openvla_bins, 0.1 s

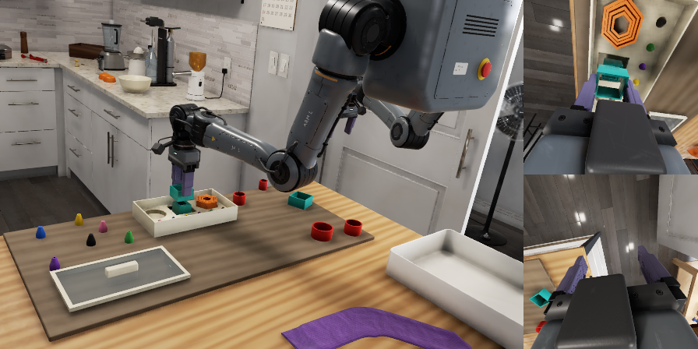R 300 -166 1806, -19 84 50, 79 -17 59, 94. L -229 39 1328, -11 94 33, 60 33 -73, 49. Base. Camera 608, 11 -93 -34

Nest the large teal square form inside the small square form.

128 128 128 128 128 128 255 127 130 129 128 128 128 120 128 128 128
